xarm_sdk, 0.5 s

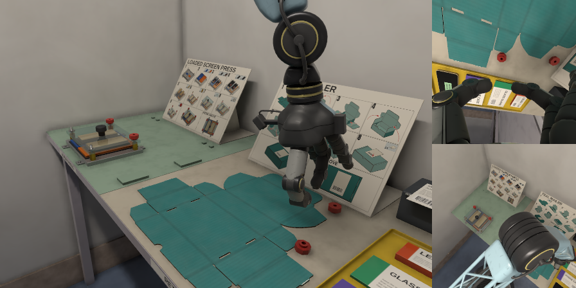R 155 -698 135, -6 -17 -98, 78 -62 6, 34, tips 0 -34 161, 30 123 158, 0 23 157, -30 123 159. Base. Camera -362 -499 435, 93 -3 -37, -3 -100 1
arm.set_servo_cartesian([155.3, -698.4, 134.7, 176.6, 9.7, 50.9])
arm.set_gripper_position(188)
arm.move_thumb(0.0, -33.8, 160.7)
arm.move_index(30.3, 122.5, 158.5)
arm.move_middle(0.0, 23.2, 157.5)
arm.move_ring(-30.3, 122.7, 158.7)
base.move(0.0, 0.0, 0.0)

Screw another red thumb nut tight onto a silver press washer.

arm.set_servo_cartesian([155.1, -698.3, 52.0, 176.5, 9.9, 50.9])
arm.set_gripper_position(203)
arm.move_thumb(0.0, -30.9, 157.2)
arm.move_index(30.3, 125.2, 156.4)
arm.move_middle(0.0, 27.4, 159.7)
arm.move_ring(-30.3, 124.0, 156.6)
base.move(-0.1, 0.0, 0.0)
